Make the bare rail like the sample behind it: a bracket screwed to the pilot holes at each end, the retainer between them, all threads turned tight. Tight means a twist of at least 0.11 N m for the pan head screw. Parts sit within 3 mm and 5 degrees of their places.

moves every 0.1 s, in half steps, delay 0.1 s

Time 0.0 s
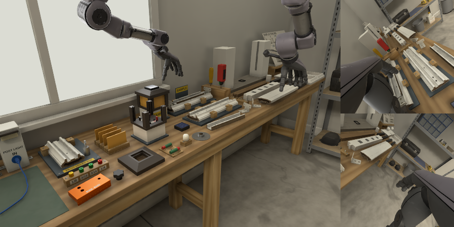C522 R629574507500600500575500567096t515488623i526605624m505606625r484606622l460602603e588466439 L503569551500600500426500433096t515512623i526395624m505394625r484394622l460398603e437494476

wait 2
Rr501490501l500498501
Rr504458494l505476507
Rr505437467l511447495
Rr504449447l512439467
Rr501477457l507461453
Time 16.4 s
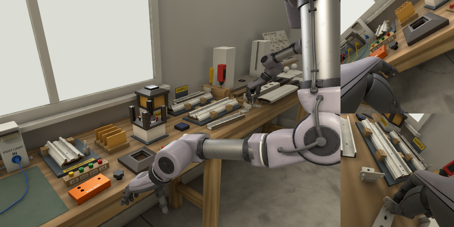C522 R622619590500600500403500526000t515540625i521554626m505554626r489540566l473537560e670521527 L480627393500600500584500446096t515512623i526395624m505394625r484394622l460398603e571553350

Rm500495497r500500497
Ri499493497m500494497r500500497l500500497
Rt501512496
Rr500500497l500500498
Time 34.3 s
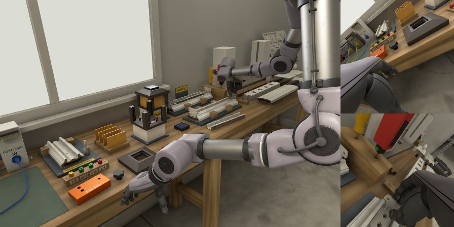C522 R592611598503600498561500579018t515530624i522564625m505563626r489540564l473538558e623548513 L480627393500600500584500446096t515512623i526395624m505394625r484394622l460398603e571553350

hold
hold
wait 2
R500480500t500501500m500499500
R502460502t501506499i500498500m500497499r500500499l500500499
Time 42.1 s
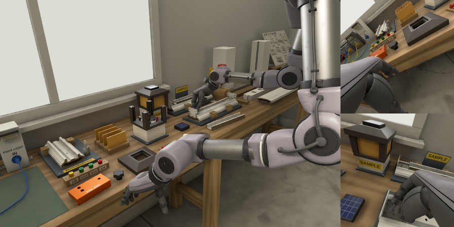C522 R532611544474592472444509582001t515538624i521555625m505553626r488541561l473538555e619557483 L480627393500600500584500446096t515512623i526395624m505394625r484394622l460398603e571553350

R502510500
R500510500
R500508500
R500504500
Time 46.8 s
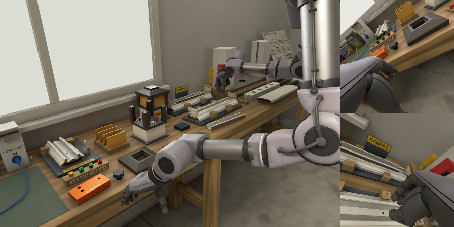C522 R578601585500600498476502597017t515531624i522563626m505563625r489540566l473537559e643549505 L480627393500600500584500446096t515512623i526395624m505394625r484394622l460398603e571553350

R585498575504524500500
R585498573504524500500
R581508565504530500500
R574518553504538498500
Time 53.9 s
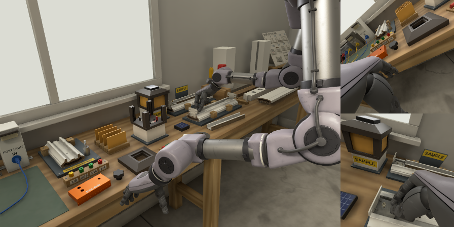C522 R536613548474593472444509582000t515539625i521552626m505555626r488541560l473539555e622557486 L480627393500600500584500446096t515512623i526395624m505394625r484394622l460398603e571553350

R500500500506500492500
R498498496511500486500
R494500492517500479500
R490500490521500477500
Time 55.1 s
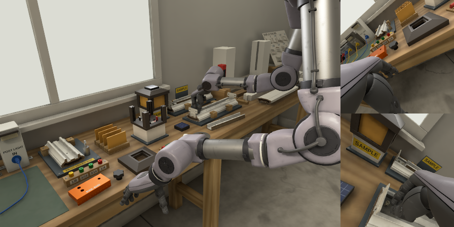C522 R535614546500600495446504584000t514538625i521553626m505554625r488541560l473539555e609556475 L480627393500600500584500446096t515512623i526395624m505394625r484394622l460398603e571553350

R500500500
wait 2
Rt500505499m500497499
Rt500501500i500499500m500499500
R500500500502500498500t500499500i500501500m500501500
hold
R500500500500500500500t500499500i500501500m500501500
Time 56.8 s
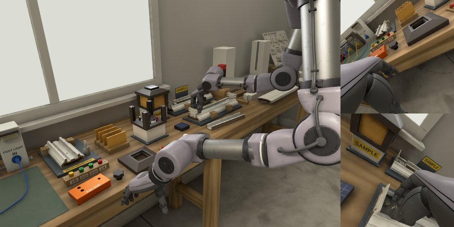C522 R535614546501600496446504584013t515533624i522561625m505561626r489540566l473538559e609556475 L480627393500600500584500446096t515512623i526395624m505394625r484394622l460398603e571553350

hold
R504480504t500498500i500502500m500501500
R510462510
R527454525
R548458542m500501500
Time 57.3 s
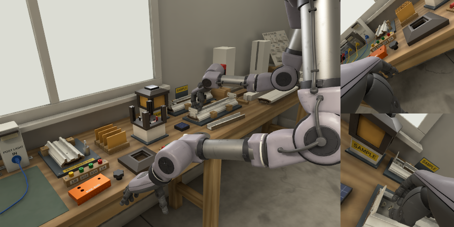C522 R536609547500600496446504584016t515531624i522563625m505562626r489540566l473538559e612556476 L480627393500600500584500446096t515512623i526395624m505394625r484394622l460398603e571553350

R566464559500504500500
R577472569500510500500
R581484573502516500500
R583492575502522498500
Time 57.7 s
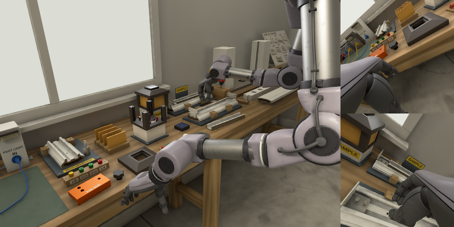C522 R550602560500600496450503586017t515531624i522563625m505563626r489540566l473538559e625556488 L480627393500600500584500446096t515512623i526395624m505394625r484394622l460398603e571553350

R583498573502524498500
R583498573502524500500
R585498575502524500500
R583496575502522498500
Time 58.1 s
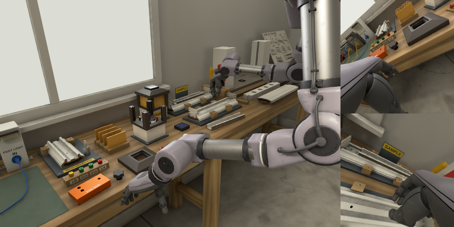C522 R568601576500600497465502594017t515531624i522563625m505563626r489540566l473538559e639552501 L480627393500600500584500446096t515512623i526395624m505394625r484394622l460398603e571553350

R581496575504522498500
R583498573504524500500
R583498573502526500500
R581502573502528500500
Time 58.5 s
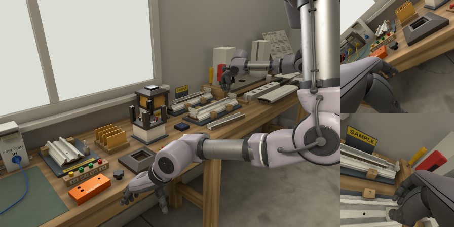C522 R588600594500600499484501599017t515531624i522563625m505563626r489540566l473538559e650544512 L481627393500600500584500446096t515512623i526395624m505394625r484394622l460398603e571553350

R567512567504534498500
R554524558504540498500
R544530550506546500500
R536532545506544500500
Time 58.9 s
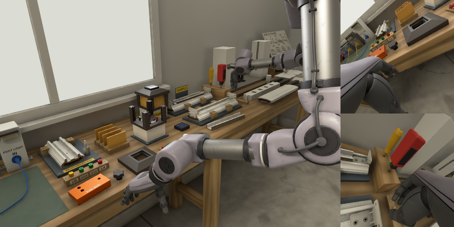C522 R599604605500600501508499600017t515531624i522563625m505563626r489540566l473538559e647542517 L480627393500600500584500446096t515512623i526395624m505394625r484394622l460398603e571553350

R525526533504534498500
R515518521502524498500
R506510510
hold
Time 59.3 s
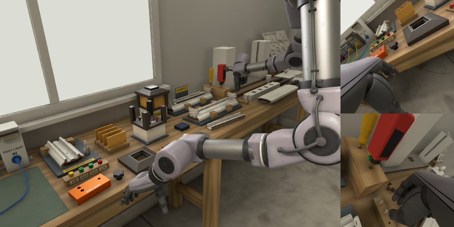C522 R604609612501600503531497595017t515531624i522563625m505563626r489540566l473538559e639543519 L480627393500600500584500446096t515512623i526395624m505394625r484394622l460398603e571553350

hold
hold
hold
hold
R500520498
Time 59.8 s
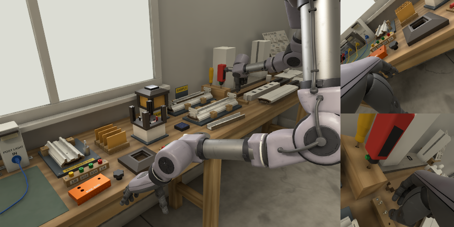C522 R604609612502600503530497595017t515531624i522563625m505563626r489540566l473538559e639543519 L480627393500600500584500446096t515512623i526395624m505394625r484394622l460398603e571553350

R500538498
R498544498
R498540500
R500530500
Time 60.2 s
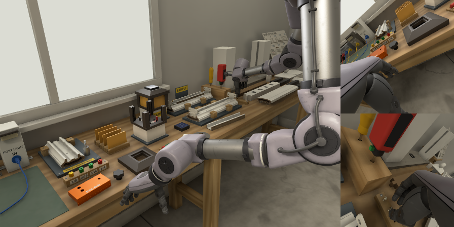C522 R604618612502600503530497595017t515531624i522563625m505563626r489540566l473538559e634544518 L480627393500600500584500446096t515512623i526395624m505394625r484394622l460398603e571553350

R502522498
R502514500
hold
hold
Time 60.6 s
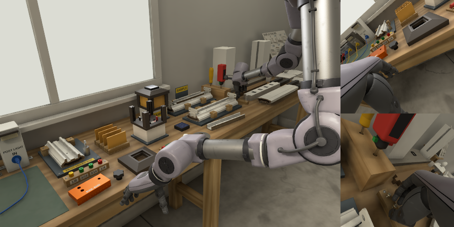C522 R604620612502600503530497595017t515531624i522563625m505563626r489540566l473538559e632544518 L480627393500600500584500446096t515512623i526395624m505394625r484394622l460398603e571553350

hold
Rt500502500i500498500m500498500
Rt500505500i500495500m500494500
hold
Rt500505500i500495500m500494500
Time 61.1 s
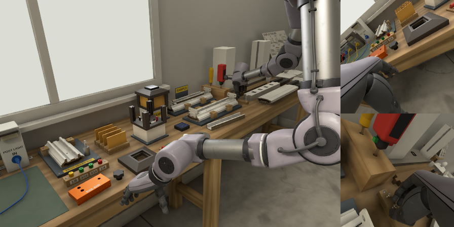C522 R604620612502600503530497595008t515535624i521559625m505557626r489540566l473538559e632544518 L480627393500600500584500446096t515512623i526395624m505394625r484394622l460398603e571553350

Rt500504500i500495500m500494500
Rt500504500i500495500m500494500
Ri499494500
Rt500503499i500498499m500498499
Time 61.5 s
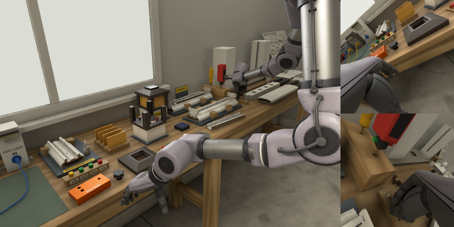C522 R604620612502600503530497595002t515537625i521555626m505553626r489540566l473538559e632544518 L480627393500600500584500446096t515512623i526395624m505394625r484394622l460398603e571553350

Rt500505498m500498498r500500498l500500498
Rr500500497
Rl500500497
Ri500497499r500500497
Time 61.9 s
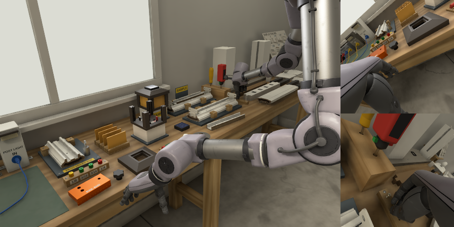C522 R604620612502600503530497595001t515538624i521556625m505553625r489540563l473538557e632544518 L480627393500600500584500446096t515512623i526395624m505394625r484394622l460398603e571553350

hold
R498496500r500501498l500501498
R500480500
R500462500
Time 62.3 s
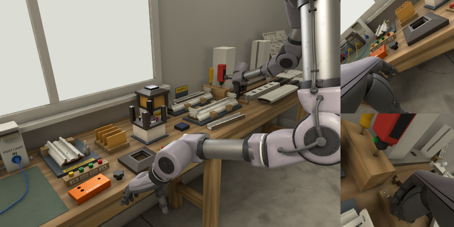C522 R604618612501600503530497595001t515538624i521555625m505553625r489541561l473538555e633544518 L480627393500600500584500446096t515512623i526395624m505394625r484394622l460398603e571553350

R500448498500490500500
R496438494498476500500
R492426488496462500500
R487424484494452498500
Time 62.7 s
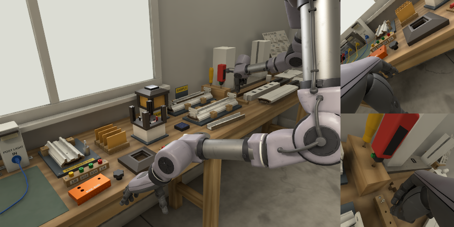C522 R603605610501600502515497599001t515538624i521555625m505553625r488541561l473539555e646541519 L480627393500600500584500446096t515512623i526395624m505394625r484394622l460398603e571553350

R477448475498450490500
R467474467501450482500
R462496461503452478500
R462504461505450476500
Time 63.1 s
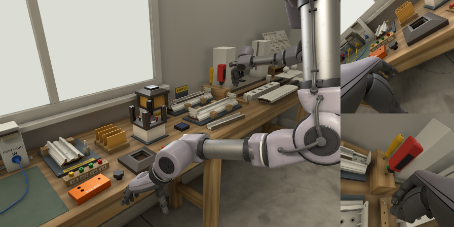C522 R597598604512599505478498598001t515538624i521555625m505553625r488541561l473539555e653539518 L480627393500600500584500446096t515512623i526395624m505394625r484394622l460398603e571553350

R462506461507452476500
R462506461507454476500
R462508461507454476500
R467514465505458478500
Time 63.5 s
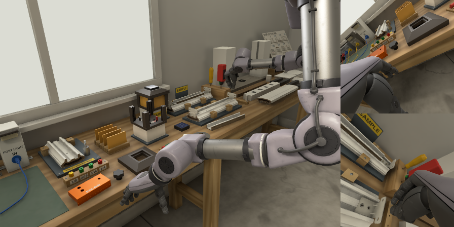C522 R590599596526595517446500584001t515538624i521555625m505553625r488541561l473539555e649544511 L480627393500600500584500446096t515512623i526395624m505394625r484394622l460398603e571553350

R477536475503470486500
R487556486502484492500
R496556494
R498542498500498500500
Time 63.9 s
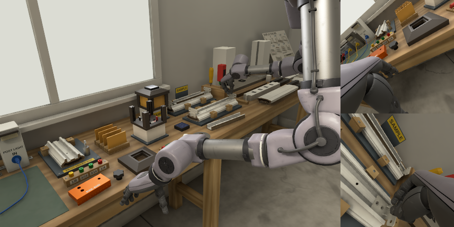C522 R587609593531593522434503575001t515538624i521555625m505553625r488541561l473539555e644549506 L480627393500600500584500446096t515512623i526395624m505394625r484394622l460398603e571553350

R500524500
hold
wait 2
R500502500
R500506500
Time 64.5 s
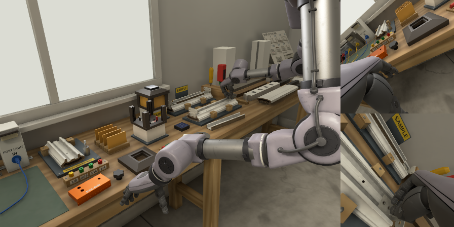C522 R587612593530593523434503575001t515538624i521555625m505553625r488541561l473539555e642549506 L480627393500600500584500446096t515512623i526395624m505394625r484394622l460398603e571553350

R500510500
R500510500
R500508500
R500504500
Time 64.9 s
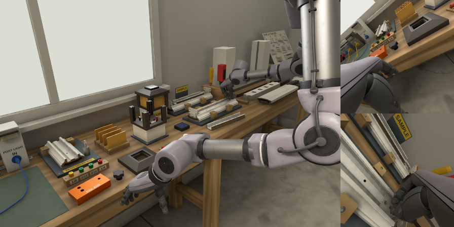C522 R587613593530593522434503575001t515538624i521555625m505553625r488541561l473539555e641549505 L480627393500600500584500446096t515512623i526395624m505394625r484394622l460398603e571553350

R500502500
R500502500496500504500
R500500500490500510500
R504498504485500517500
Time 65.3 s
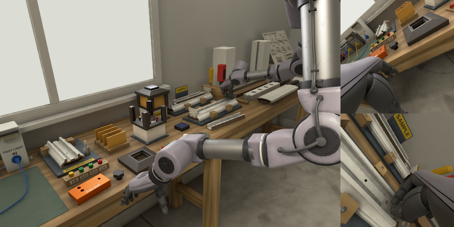C522 R587614593527594519434503575001t515538624i521555625m505553625r488541561l473539555e643549506 L480627393500600500584500446096t515512623i526395624m505394625r484394622l460398603e571553350

R508498508481500521500
R510498508479500525500t501504499m500499500
R510498508479500525500
R510500506481500521500
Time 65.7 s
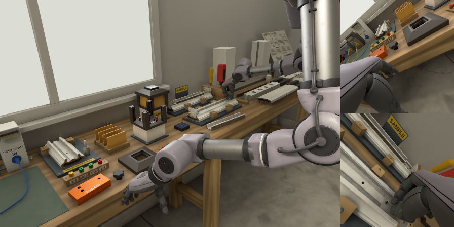C522 R588614594513599507434503575001t515538624i521555625m505553626r488541561l473539555e649544513 L480627393500600500584500446096t515512623i526395624m505394625r484394622l460398603e571553350

R506500506485500517500
hold
hold
R500500500502500498500
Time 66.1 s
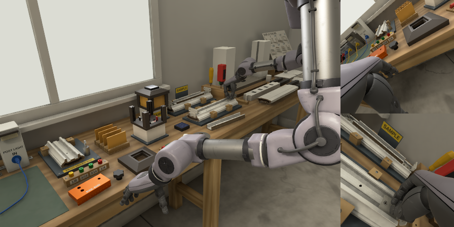C522 R588614594504600499433503574001t516538624i521554625m505554626r488541561l473539555e651541515 L480627393500600500584500446096t515512623i526395624m505394625r484394622l460398603e571553350

hold
R500500500502500498500
R500500500
hold
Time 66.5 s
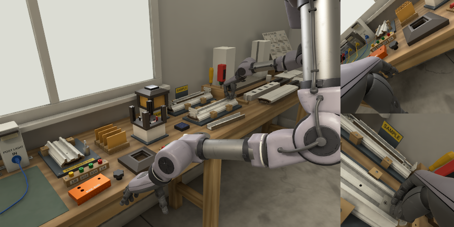C522 R588614594505600500433503574001t516538624i521554625m505554626r488541561l473539555e651542515 L480627393500600500584500446096t515512623i526395624m505394625r484394622l460398603e571553350

hold
R500500500502500498500t499502499i500499500
Rt500501500i500499500m500499500
Rt500499500i500501500m500501500
Rm500501500
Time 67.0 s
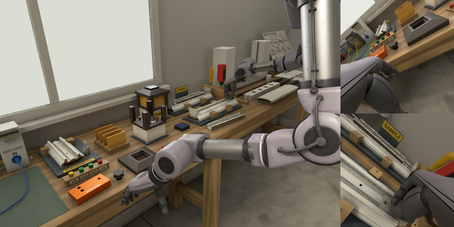C522 R588614594506600501433503574003t516537625i521555625m505555626r488541561l473539555e651542515 L480627393500600500584500446096t515512623i526395624m505394625r484394622l460398603e571553350

Rt500499500i500502500m500502500
Rt500499500
Rt500495500i500505500m500505500
Rm500506499r500499502l500499502
Rt499497500r500499504l500499503
Rm500502499r500499504l500499504
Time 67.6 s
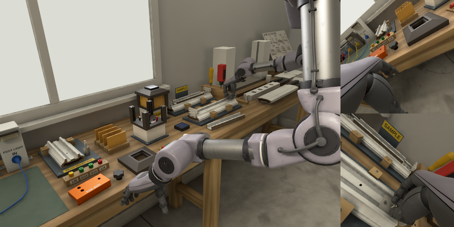C522 R588614594506600501433503574012t516533624i522560625m505560626r489541562l473538556e651542515 L480627393500600500584500446096t515512623i526395624m505394625r484394622l460398603e571553350

Rt499500500r500500503
hold
Rr500500501l500500501
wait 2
R500476500t500498500i500502500m500501500
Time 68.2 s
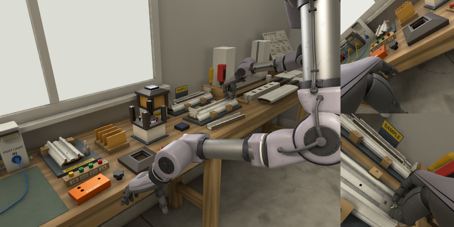C522 R588614594506600501433503574013t515533624i522561625m505561625r489540566l473537559e651542515 L480627393500600500584500446096t515512623i526395624m505394625r484394622l460398603e571553350

R500452500
R504438504500506500500m500501500
R508442508500516502500
R517460517500538504500
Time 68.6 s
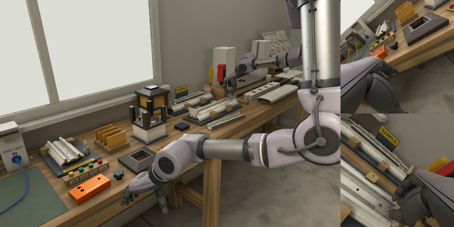C522 R589604595506600501436503577016t515531624i522563625m505562625r489540566l473537559e657537518 L481628393500600500584500446096t515512623i526395624m505394625r484394622l460398603e571553350

R529484527500558504500
R533496531500568506500
R533500533502568506500
R528512545504566502500
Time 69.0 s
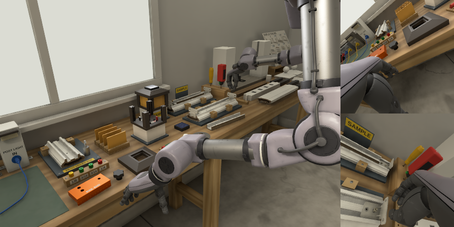C522 R596600601501600500478501598016t515531624i522563625m505562625r489540566l473537559e656538517 L480627393500600500584500446096t515512623i526395624m505394625r484394622l460398603e571553350

R520524555504562500500
R510532560504556500500
R508532556506550500500
R506528544504538498500
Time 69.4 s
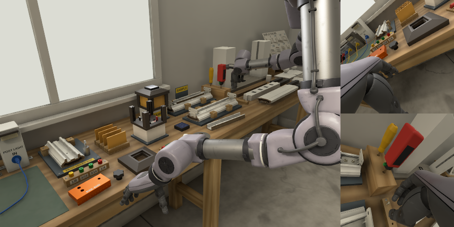C522 R599605612501600501515499599016t515531624i522563625m505562625r489540566l473537559e638542520 L480627393500600500584500446096t515512623i526395624m505394625r484394622l460398603e571553350

R503518528502524498500
R501510514502512500500
R500504504502504500500
hold
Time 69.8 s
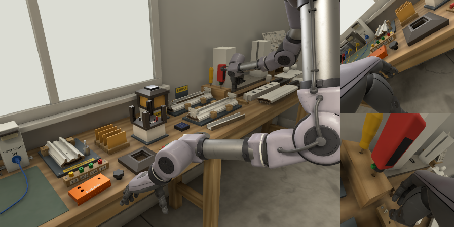C522 R600609617501600503531497595016t515531624i522563625m505562625r489540566l473537559e631542522 L480627393500600500584500446096t515512623i526395624m505394625r484394622l460398603e571553350

R500500500
R500502500
R500518500
R500536500
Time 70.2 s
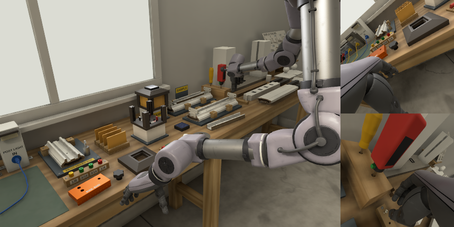C522 R600610617502600503531497595016t515531624i522563625m505562625r489540566l473537559e630542522 L481628393500600500584500446096t515512623i526395624m505394625r484394622l460398603e571553350

R498542500
R500538500
R500530502
R500524500
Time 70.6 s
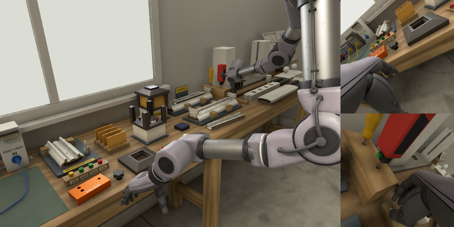C522 R600618617502600503531497595016t515531624i522563625m505562625r489540566l473537559e623542522 L480627393500600500584500446096t515512623i526395624m505394625r484394622l460398603e571553350

R500512500
hold
hold
hold
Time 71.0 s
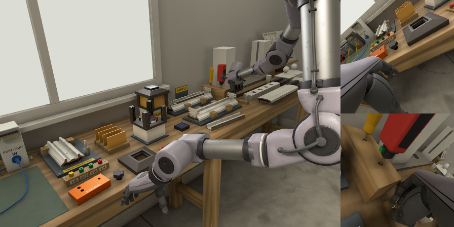C522 R600620617502600503531497595016t515531624i522563625m505562625r489540566l473537559e622542522 L480627393500600500584500446096t515512623i526395624m505394625r484394622l460398603e571553350

Rt500502500i500498500m500499500
Rt500505500i500495500m500495500
R500500500t500505500
Rt500505500i500495500m500495500
Rt500505500i500495500m500495500
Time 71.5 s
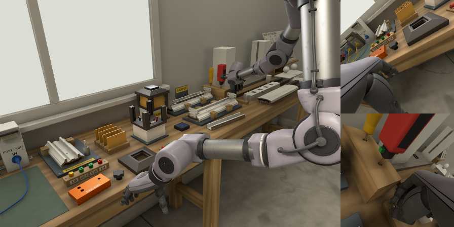C522 R600620617502600503531497595007t515536624i521558625m505558625r489540566l473537559e622542522 L480627393500600500584500446096t515512623i526395624m505394625r484394622l460398603e571553350

Rt500504500i500495500m500495500
Rt500505500i499494500m500495500
Rt500503499i500498499m500499499
Rt500505498r500500498l500501498
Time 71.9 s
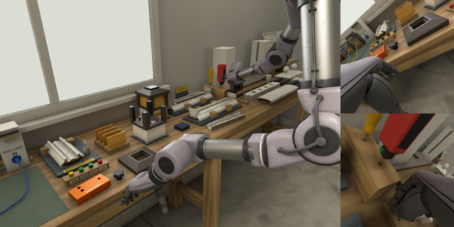C522 R600620617502600503531497595002t515537625i521554626m505554626r489540566l473537559e622542522 L480627393500600500584500446096t515512623i526395624m505394625r484394622l460398603e571553350

Rr500500497l500500497
Rm500498499
Ri500498499r500500497l500500498
hold
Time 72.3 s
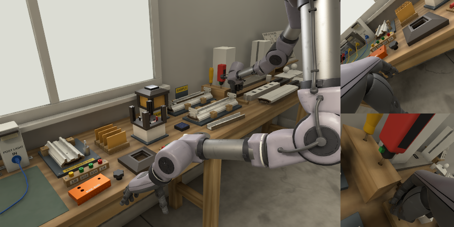C522 R600620617502600503531497595001t515539624i521555625m505555625r489540563l473538556e622542522 L480627393500600500584500446096t515512623i526395624m505394625r484394622l460398603e571553350

R500498500
R500482500
R500462500500498500500
R502448496498488500500
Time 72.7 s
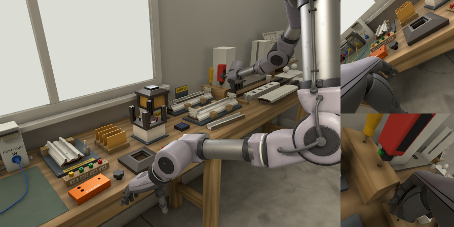C522 R600616617502600503530496595001t515539624i521555625m505555625r489540561l473538556e626542522 L480627393500600500584500446096t515512623i526395624m505394625r484394622l460398603e571553350

R500438490496476500500
R497426482496464500500
R493426474496454498500
R481446463498448490500
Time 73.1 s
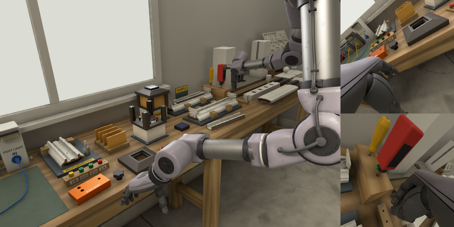C522 R599601613502600502506498600001t515539624i521555625m505555625r489540561l473538556e644540521 L480627393500600500584500446096t515512623i526395624m505394625r484394622l460398603e571553350

R470474451501448482500
R462496445503452478500
R460504444505452476500
R460506446507452476500
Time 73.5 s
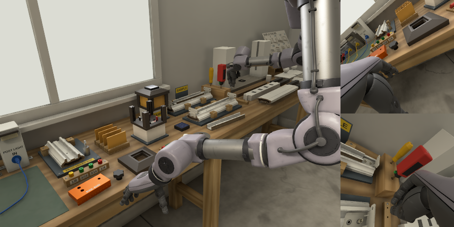C522 R592598603516598507470498595001t515539624i521555625m505555625r489540561l473538556e648542516 L480627393500600500584500446096t515512623i526395624m505394625r484394622l460398603e571553350

R460506446507452476500
R462510445505454476500
R466516449505458478500
R477536463503470486500
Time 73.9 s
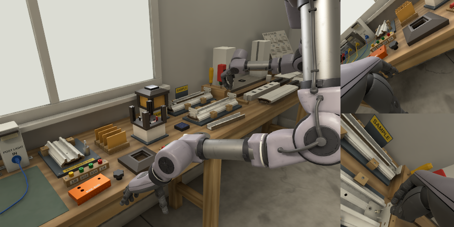C522 R584601591530593521437502578001t515539624i521555625m505555625r489540561l473538556e645548507 L480627393500600500584500446096t515512623i526395624m505394625r484394622l460398603e571553350

R487554480502484492500
R496554494
R498542500
R500524500
